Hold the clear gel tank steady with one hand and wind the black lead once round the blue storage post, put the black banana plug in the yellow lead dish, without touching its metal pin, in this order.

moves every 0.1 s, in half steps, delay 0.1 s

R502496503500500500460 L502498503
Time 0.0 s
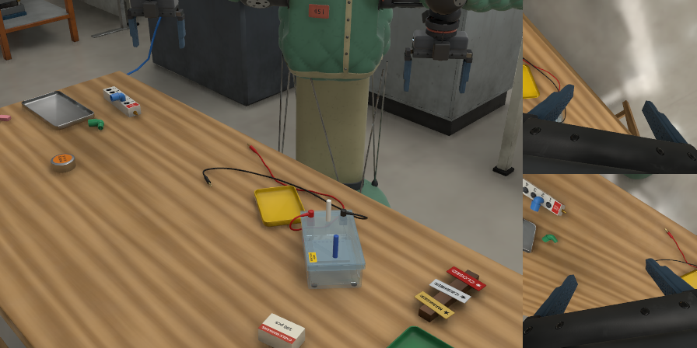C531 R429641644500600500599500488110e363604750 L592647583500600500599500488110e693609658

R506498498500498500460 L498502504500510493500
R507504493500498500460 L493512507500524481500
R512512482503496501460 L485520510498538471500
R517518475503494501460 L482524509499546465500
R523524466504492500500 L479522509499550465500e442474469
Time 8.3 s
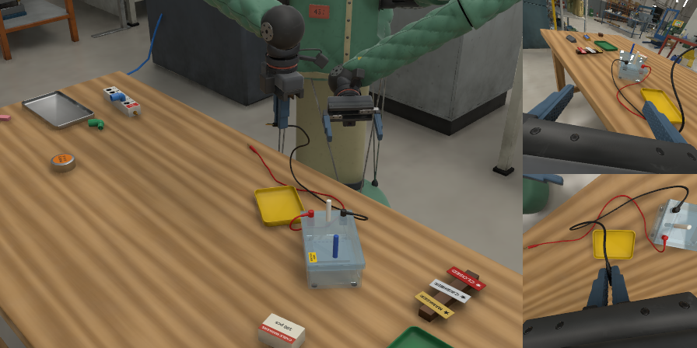C531 R510655559496600500530501405008e442581665 L551681591503527404400500497110e653595641

R580454458498576511500
R583460458498576508500
R585462459498578504500
R586470461499578503500
R583476463499576503500e644546461
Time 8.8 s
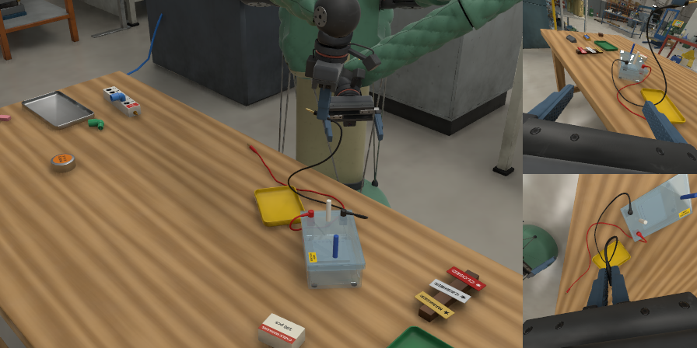C531 R531645548491599505464501407008e472580656 L551681591503528404400500497110e653595641

R586480463499578503500
R583482466499576503500
R580490469498574501500
R576492474494570499500 L497496502
R574492478487568494500
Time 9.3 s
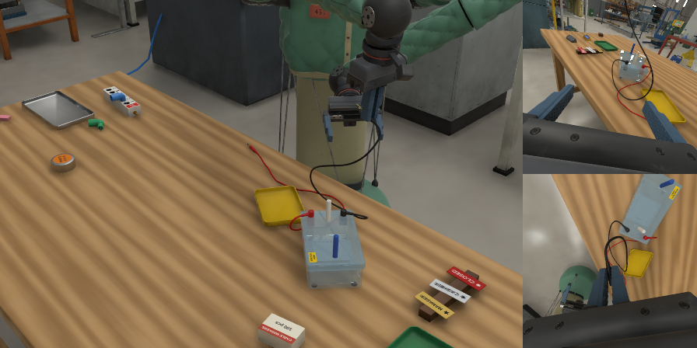C531 R553642538495599509414500450008e505592651 L551681591503528404400500497110e653595641

R572490479481570489500
R571490478477570484500
R571490478478572481500 L497498502
R573492477480572477500 L492500491e505530492
R574492478484572475500 L486504478e508552487
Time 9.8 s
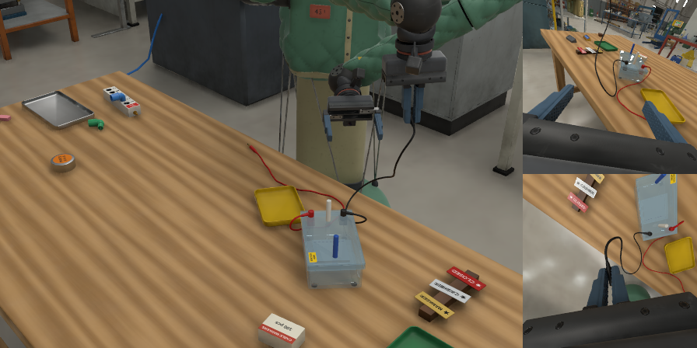C531 R573640530509599492401510509008e515595651 L550681591503527404400500497110e653596640

R573494481488572470500 L473512455e495558482
R573494481489570469500 L460516435e471544478
R572492482492570465500 L449520421500500500500e453536476
R573492484493568464500 L446520416e446536475
R573492484496568460500 L447520415e444536477
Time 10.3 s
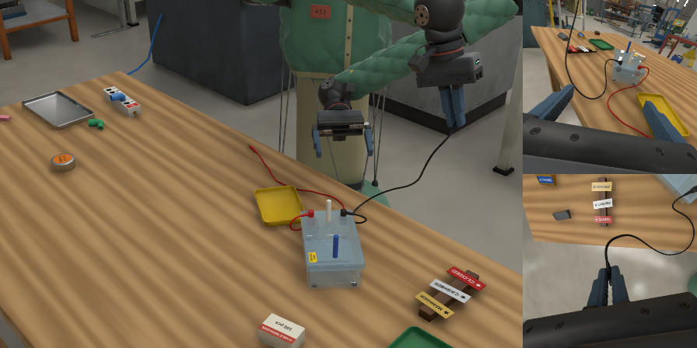C531 R593639523525593473431536562008e521595652 L540686574503528404400500496110e646605636

R574494485497566459500 L452518419e444532479
R564496489499556465500 L463514439
R551496493499542472500 L472508456
R529494500499524484500 L484504479
R509496506500510493500
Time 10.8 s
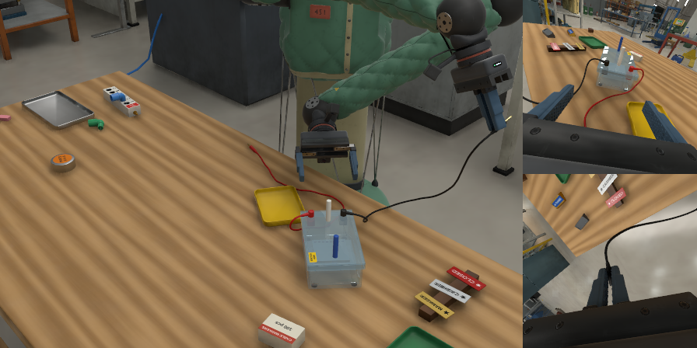C531 R608638518534585460475550583008e527597653 L532690559503528404400500496110e636609633

R497496509499502498500
hold
L498496501
hold
hold
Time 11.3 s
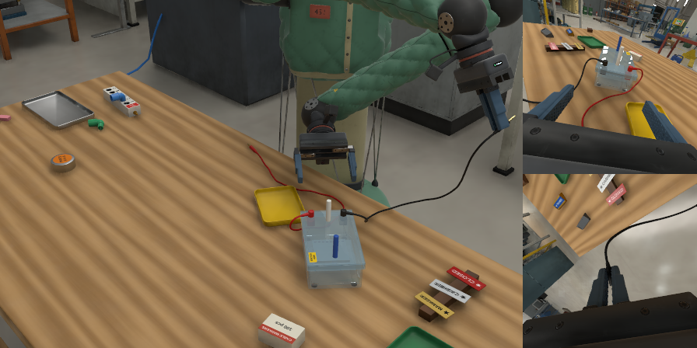C531 R608638518535584459476550583008e526597653 L532690559503528404400500497110e636609633

L498496504
L495496503
L495496503
hold
hold
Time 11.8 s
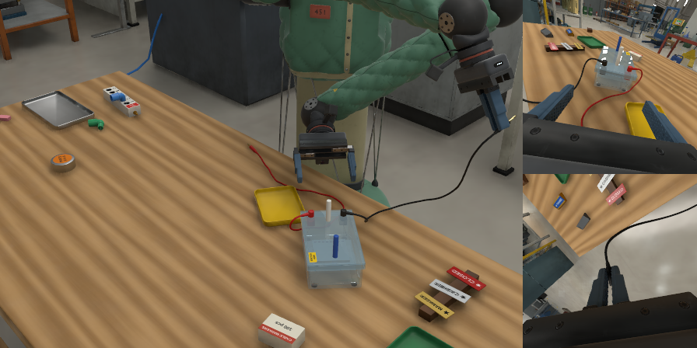C531 R608638518535584459476550583008e526597653 L531690559503528404400500497110e636609633

R483512506504504500500 L498504489
R466528503511508498500 L497512473
R444548498517514496500 L494520454
R427566497519520497500 L492526443
R416574495521524499500 L493530438
R414574496521524499500 L494528439e469538489
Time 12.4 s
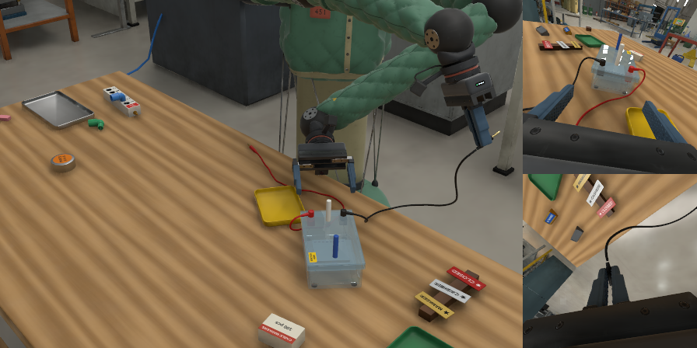C531 R597650516532588466487540591008e521603650 L530695549503528404400500497110e632615631

R417574497519526500500 L496522438
R411576496516528499500 L496518438
R417574497514528500500e499596484 L497514444
R416574495514528500500 L499506451
R416578495513528501500 L499504458
